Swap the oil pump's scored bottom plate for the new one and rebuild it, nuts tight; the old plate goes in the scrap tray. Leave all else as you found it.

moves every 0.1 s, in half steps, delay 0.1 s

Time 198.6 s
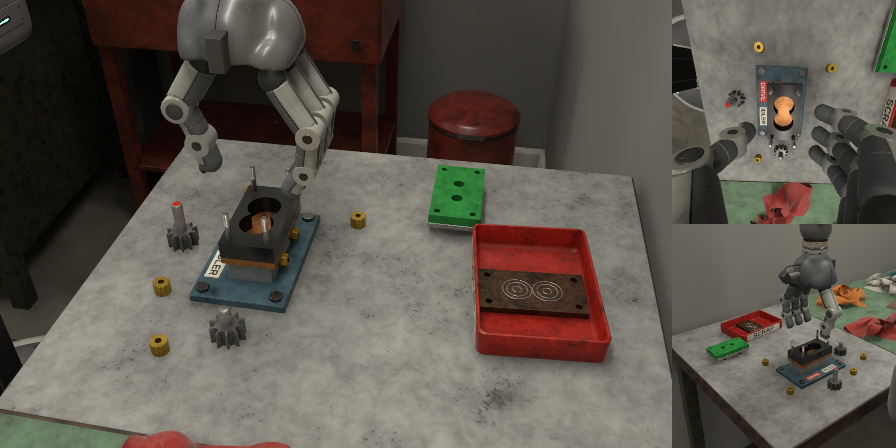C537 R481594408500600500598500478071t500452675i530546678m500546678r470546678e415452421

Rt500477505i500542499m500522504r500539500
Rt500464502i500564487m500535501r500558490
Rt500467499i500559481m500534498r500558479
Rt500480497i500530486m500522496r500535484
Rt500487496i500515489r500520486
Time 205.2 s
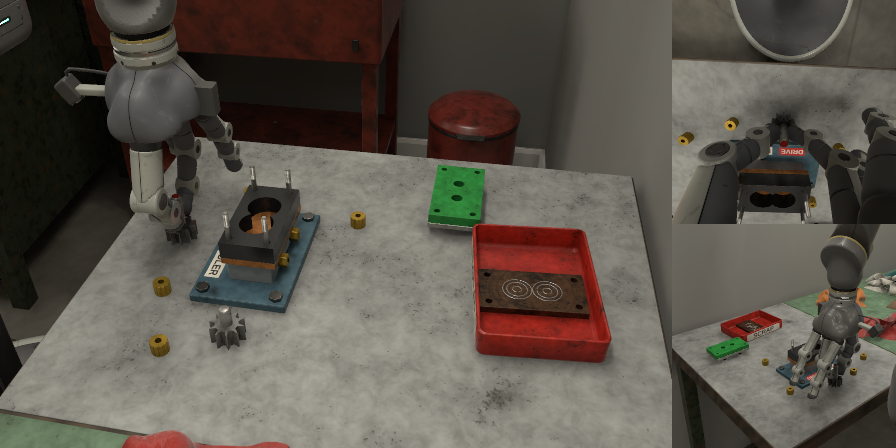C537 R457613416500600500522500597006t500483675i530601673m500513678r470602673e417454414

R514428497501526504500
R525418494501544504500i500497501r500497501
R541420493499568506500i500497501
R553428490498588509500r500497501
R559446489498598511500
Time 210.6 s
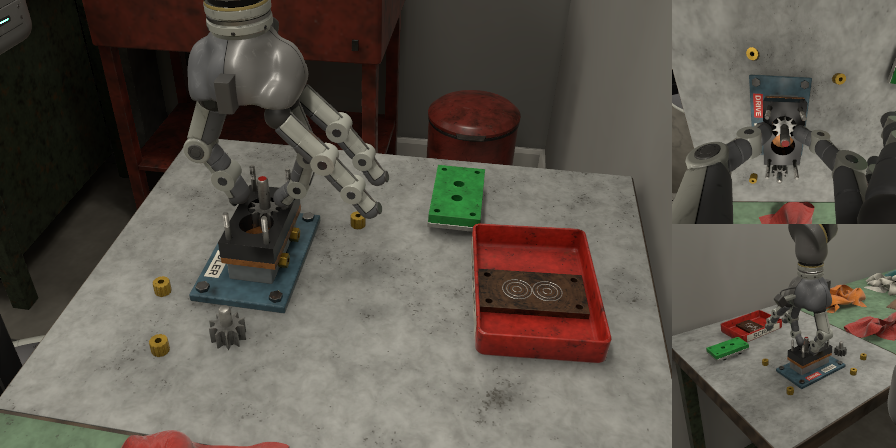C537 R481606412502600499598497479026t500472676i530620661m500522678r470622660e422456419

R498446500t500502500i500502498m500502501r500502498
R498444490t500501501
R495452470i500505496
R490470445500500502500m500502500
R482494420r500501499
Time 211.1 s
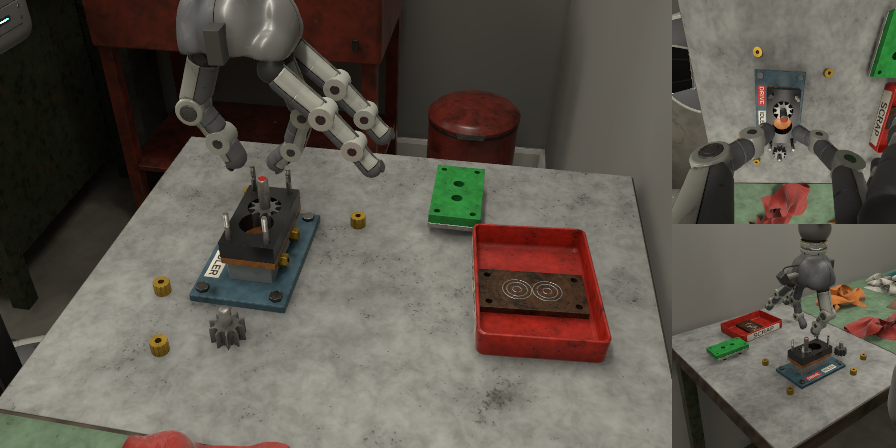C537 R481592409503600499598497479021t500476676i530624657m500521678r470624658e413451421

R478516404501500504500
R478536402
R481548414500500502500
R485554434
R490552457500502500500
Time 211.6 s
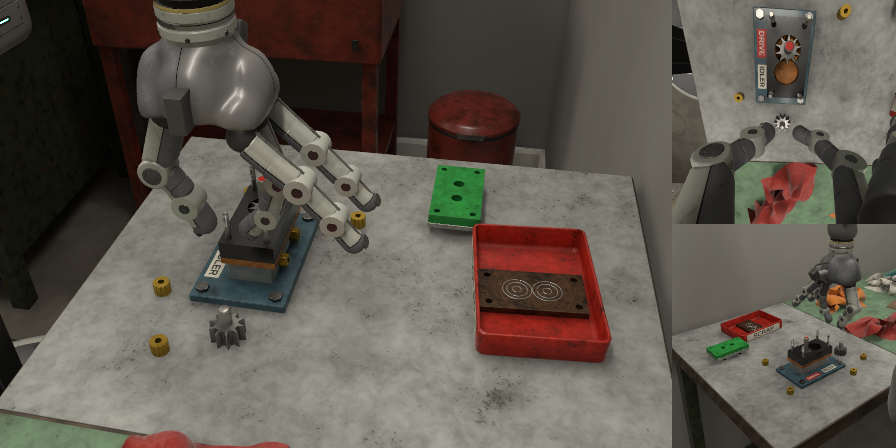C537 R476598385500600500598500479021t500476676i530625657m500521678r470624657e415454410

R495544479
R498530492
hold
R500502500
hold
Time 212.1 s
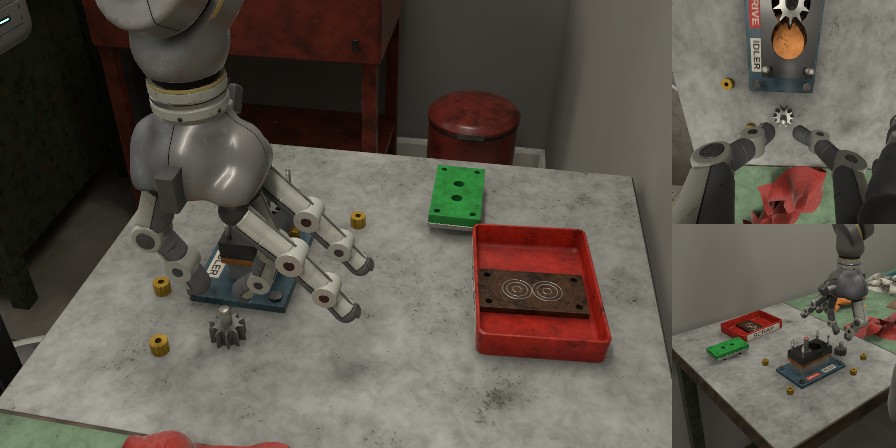C537 R474608379500600500598500478021t500476676i530625657m500521678r470624657e420460403

hold
R500516500
R500530500
R500532500
R500526500
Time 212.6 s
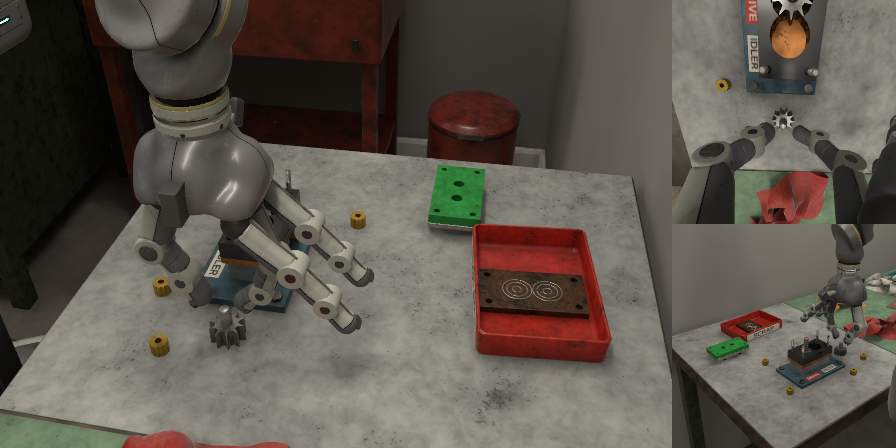C537 R474612379500600500598500478021t500476676i530625657m500521678r470624657e422461402

R500518500500500500500
R500514500
hold
hold
Rt500505500m500496500
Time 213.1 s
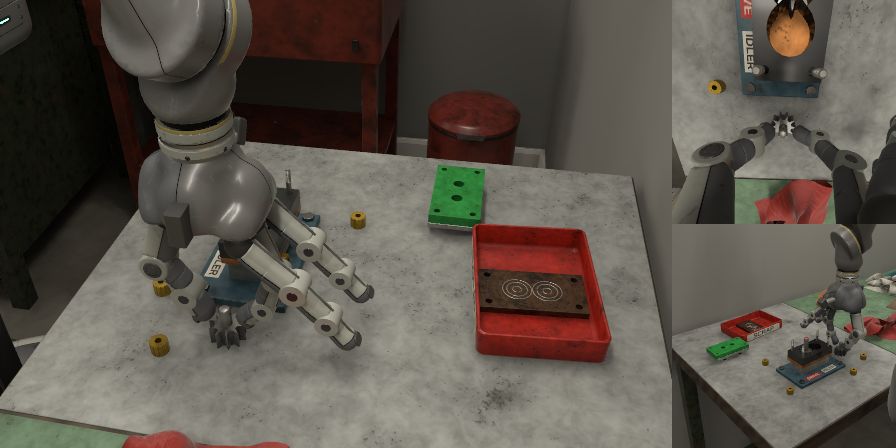C537 R474616379500600500598500478021t500476676i530625657m500521678r470624657e425464401

hold
Rt500506500m500496500
Rt500505500m500495500
Rt500502500
Rt500499500m500495500
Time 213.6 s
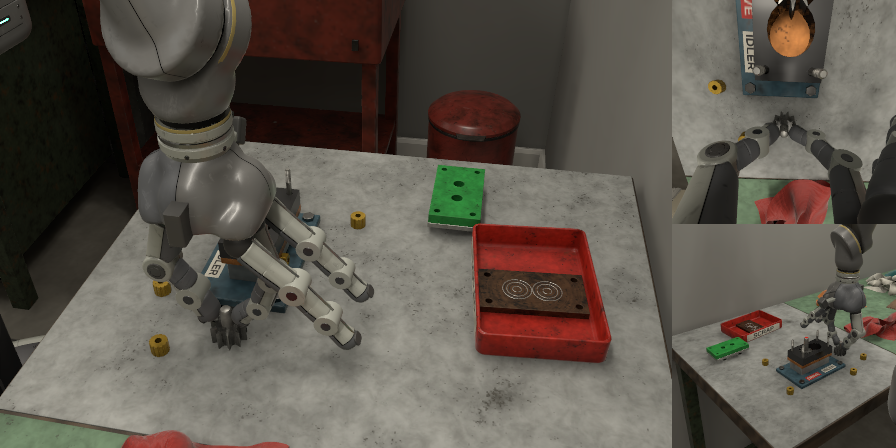C537 R474616379500600500598500478010t500482676i530625657m500516678r470624657e425464401

Rt500503499i500499501m500497499r500500501
Rt500508497i500495504m500491496r500496504
Rt500513495i500493506m500485493r500493506
Ri500493506m500484493r500493506
Rt500512495i500492506m500484493r500492506
Ri500492506r500492506
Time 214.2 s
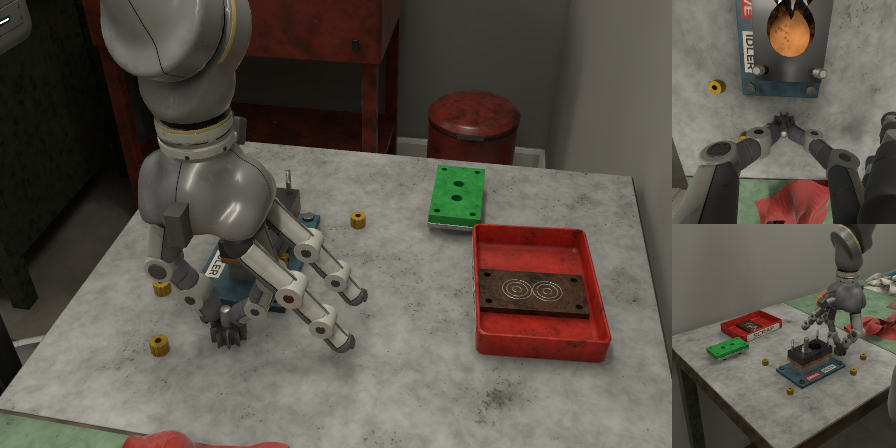C537 R474616379500600500598500478007t500484676i530618663m500514678r470618663e425464401

Ri500492506r500492506
Ri500492505r500492505
Ri500492505r500492505
R500498500r500492505
R500492500i500494503r500492504
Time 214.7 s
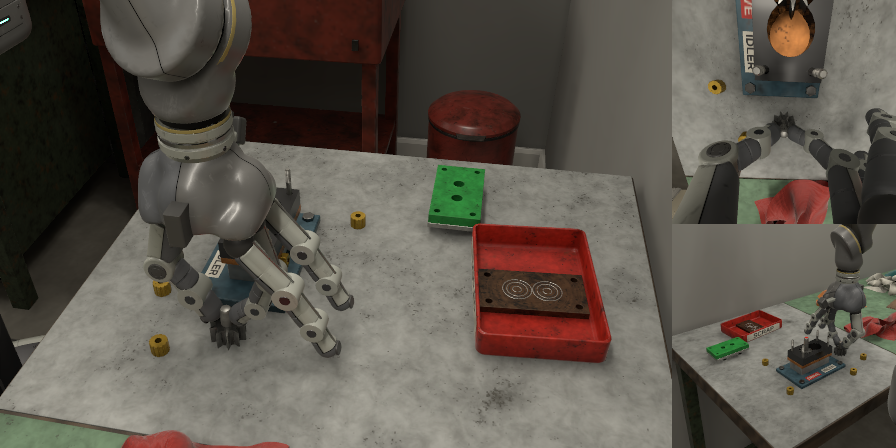C537 R474616379500600500598500478006t500484676i530605672m500514678r470605672e425464401

R500480500
R498458502i500496502r500496502
R502436508500500502500i500496502r500496502
R504418520501500504500
R509410533501500506500
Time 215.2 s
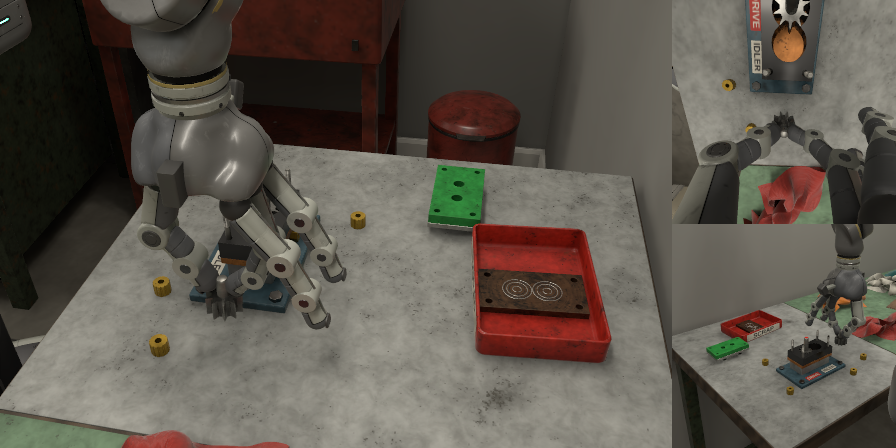C537 R474605380500600500598500478006t500484676i530598675m500514678r470597676e420459404

R515414550502500508500i500497501r500498500
R521426567503500512500
R524450579503500514500
R524476581503500514500
R520506561503500512500
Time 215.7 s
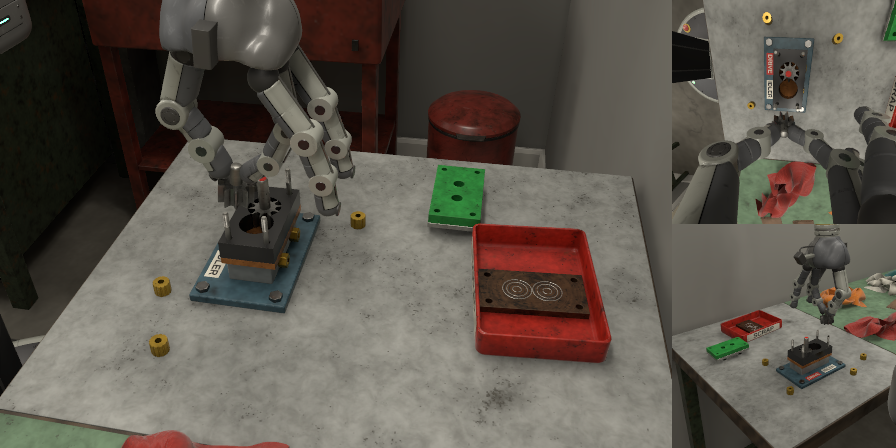C537 R479586397491600501597509478006t500484675i530595676m500514678r470594676e413452416

R511530539
R504546518503498503500
R501550504
R502542500
R500528500e511512487
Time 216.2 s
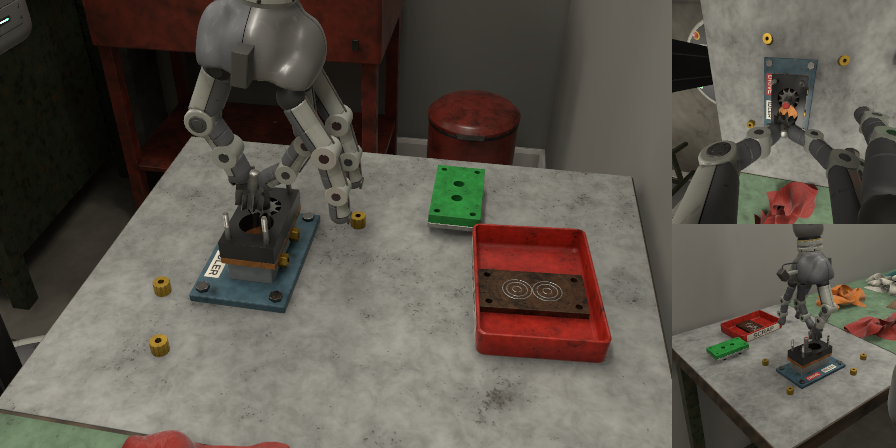C537 R481596404486599503597515479006t500484675i530595676m500514678r470594676e422457416

R498514500e504506491
Re499500496
hold
hold
hold
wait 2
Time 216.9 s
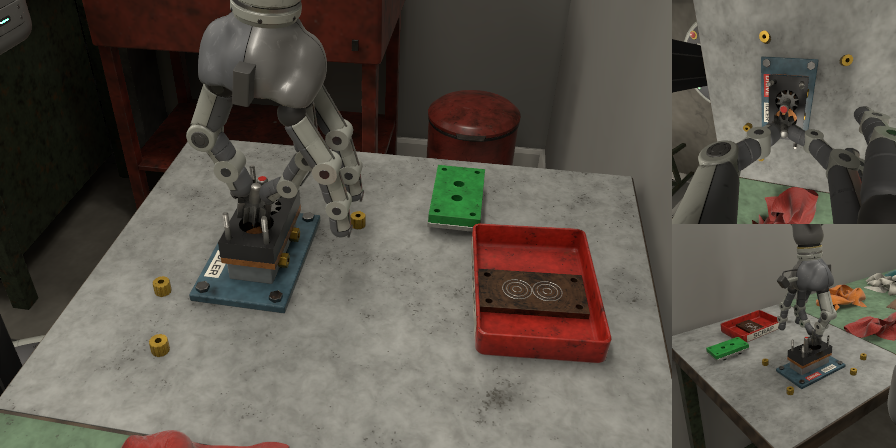C537 R481599404486599503597514479006t500484675i530595676m500514678r470594676e424458414

R500502500
R500506498502500500500
R500508498
R500508500
R502506500
R504502499
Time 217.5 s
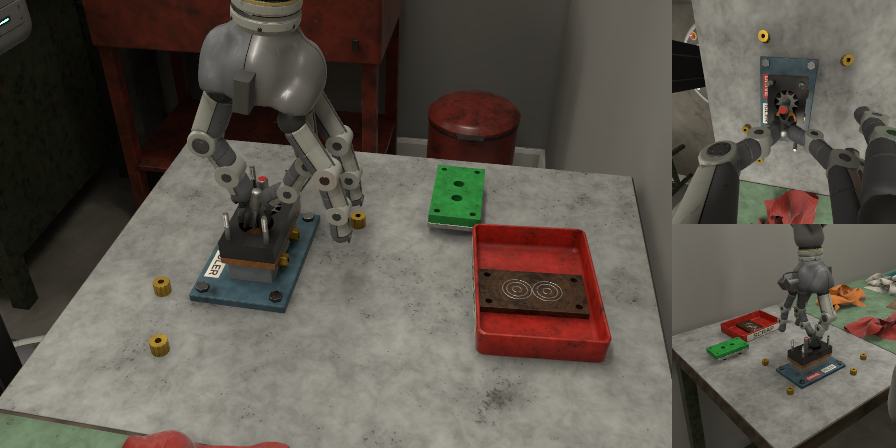C537 R481601404486599504597514479006t500484675i530595676m500514678r470594676e425459413

R506500499
R500502500498500492500
R494504501496500484500
R492502502496500482500
R492504502496500482500
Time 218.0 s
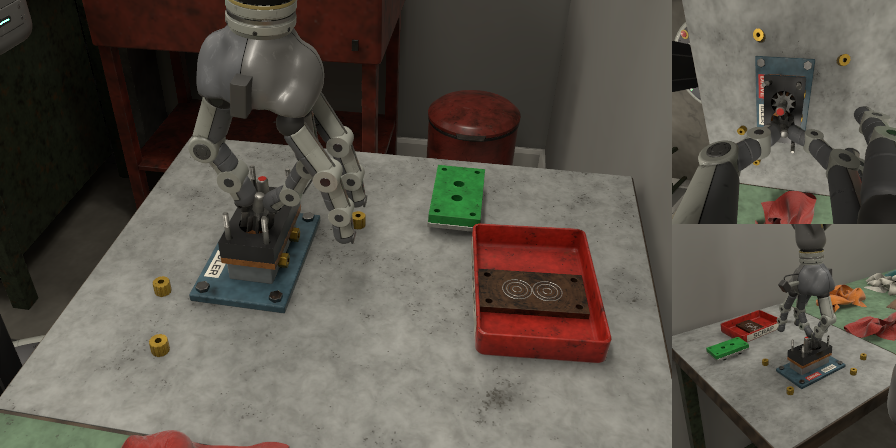C537 R481601404492600503597509479006t500484675i530595676m500514678r470594676e423458414

R492508502497500486500
R492508502500500490500
R494508501
R498510500
R500510500
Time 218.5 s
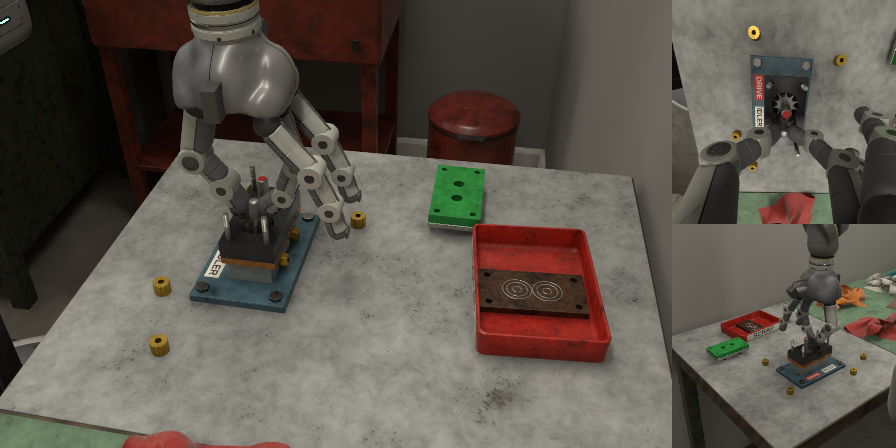C537 R480603405503600501598497479006t500484675i530595676m500514678r470594676e419455415

R500510500
R500508500
hold
hold
Rt500508497m500487494
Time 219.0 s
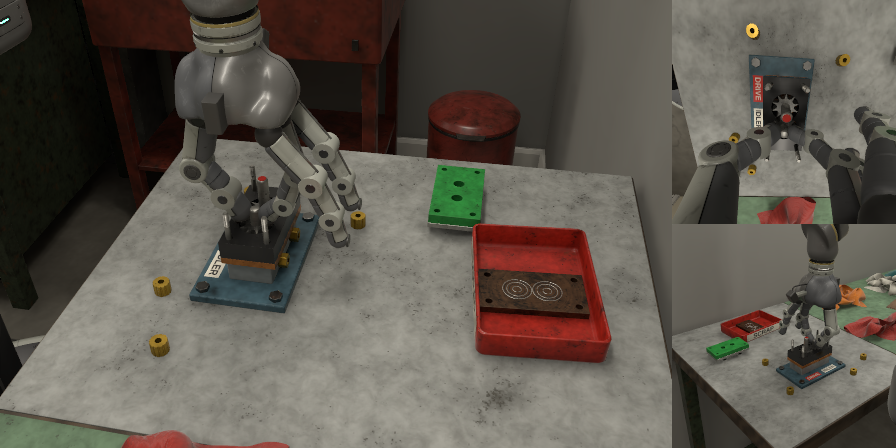C537 R480606405503600501598498479006t500484675i530595676m500514678r470594676e421456414

Rt500503499m500495498
Rt500499500m500501500
Rt500498500m500502500
Rt500497500m500503500
Rt500496500m500504500
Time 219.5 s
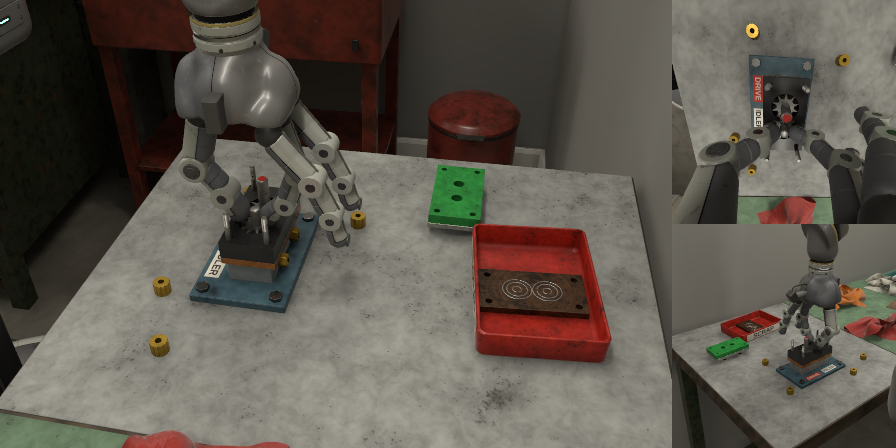C537 R480606405503600501598497479010t500483676i530595676m500516678r470594676e421456414

Rt500493500i500514492m500506500r500514493
Ri500520489r500520489
Rt500495500i500520488
Rt500497500i500516489m500501500r500514490
R500498500t500498500i500510492r500511492
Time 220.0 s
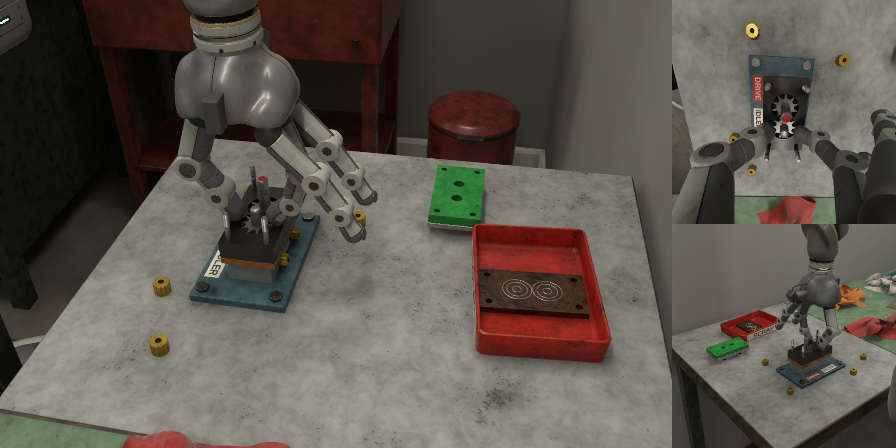C537 R480606405503600501598497479023t500476676i530613666m500522678r470611667e421456414

R500480500498500500500i500507494r500509493
R500458500498500502500r500506495
R498446500499500504500t500501500i500504496
R500448500499500504500
R500470500
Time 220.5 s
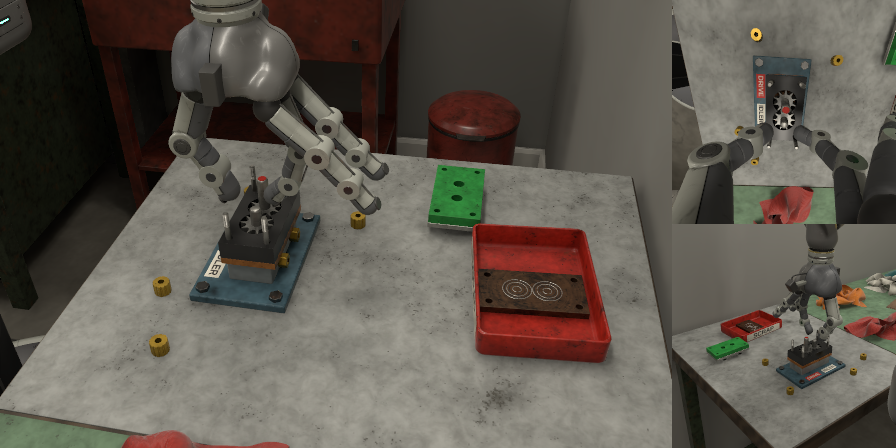C537 R480598405501600500598499479025t500474676i530622660m500523678r470624657e416453417

R500492500500500502500i500504496
Ri500503497
R500500500
Rt500499500i500505495
Rt500490504i500500499m500510503r500495504
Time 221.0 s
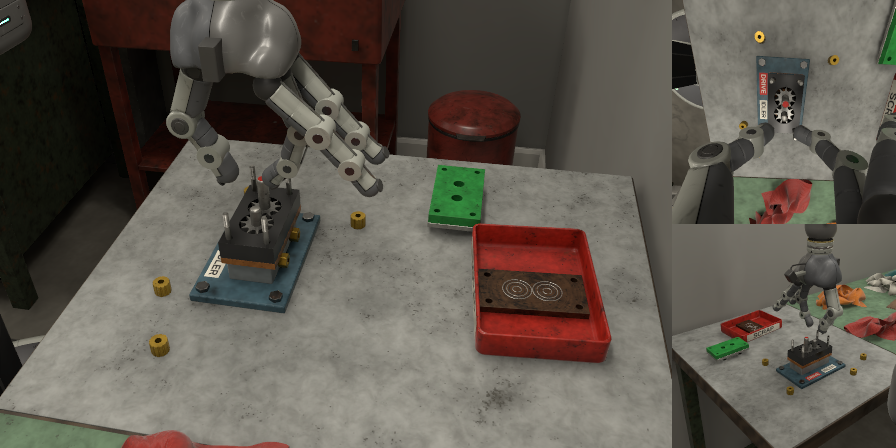C537 R480594405500600500598500479024t500475676i530621660m500523678r470625657e414452418

Rt500468507i500492506m500530506r500485511
Rt500447504i500480513m500553503r500474517
Rt500443497i500475514m500552498r500472517
Rt500460494i500483508m500534495
Rt500478494i500494502m500519495
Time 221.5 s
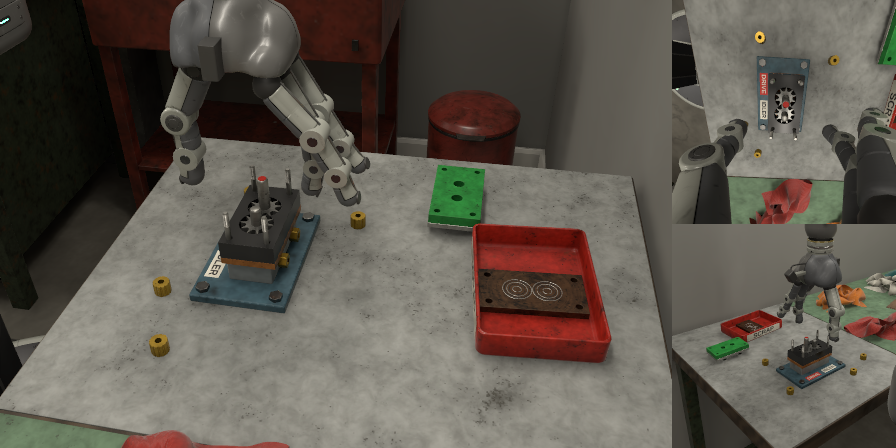C537 R480594405500600500598500479119t500429682i530598676m500571683r470601673e414452418

Rt500491496i500502497
Ri500504497
R502500502t500502498i500499496m500497499r500495500
R513496505t500510499i500490498m500489500r500487500
R525492511t500511500m500489500
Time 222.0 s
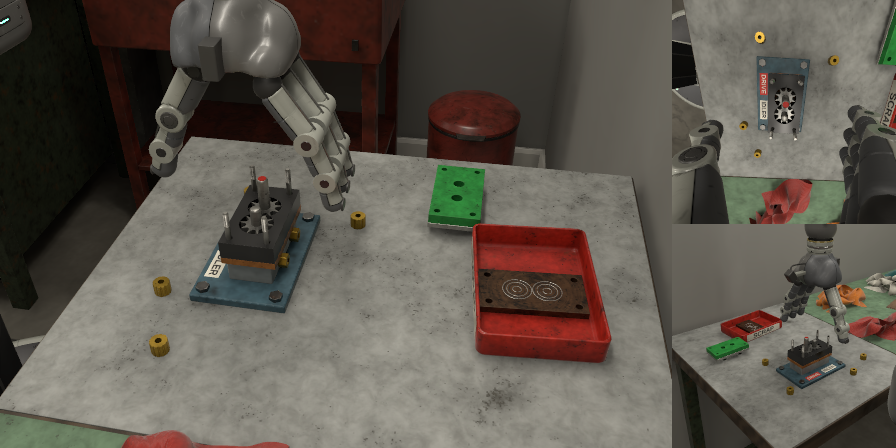C537 R480594405500600500598500479152t500410676i530588679m500588678r470589678e414452418

R541492519t500510499i500490499m500489499r500490499
R557494526t500508499i500489499m500490499r500490499
R575498532t500507500i500489500m500489500r500489500
R588502537t500506500i500488500m500488500r500488500
R595506540t500507500i500487500m500488500r500488500
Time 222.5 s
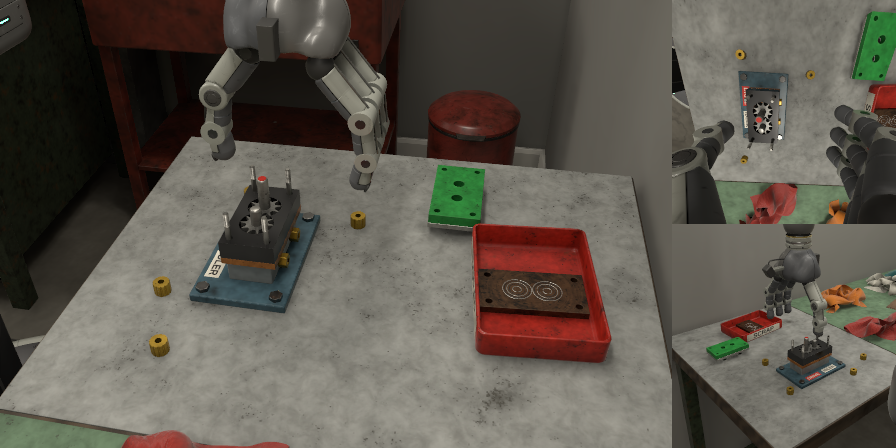C537 R496592412500600500598500479119t500425676i530568678m500568678r470568678e425458419

R598510542t500508500i500488500m500488500r500488500
R600516543t500509500i500488500m500488500r500488500
R598524544500502498500t500509500i500489500m500488500r500488500
R591532539t500510500i500495500m500495500r500495500
R582540535t500511500i500496500m500496500r500495500
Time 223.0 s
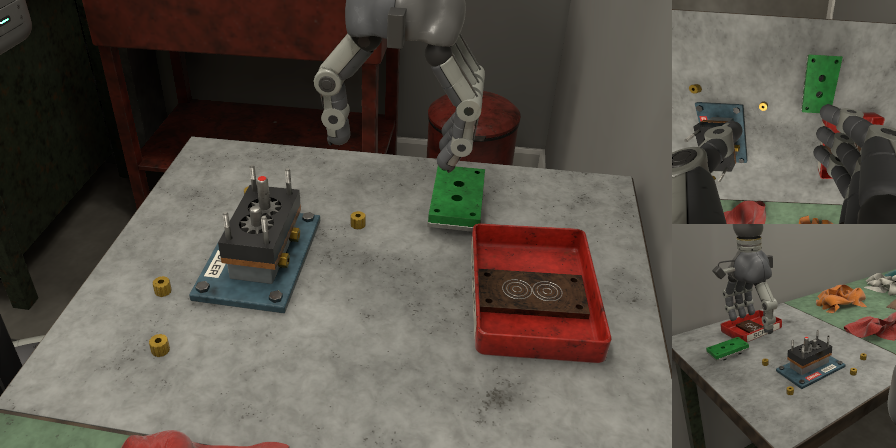C537 R521596423499600500598501478093t500435676i530551678m500551678r470551678e441469422

R563546527t500511500
R545548517t500510500
R525542509t500501500i500497500m500497500r500498500
R511534502t500502500i500499500m500499500r500499500
R502518500t500502499i500499500m500499500r500498500
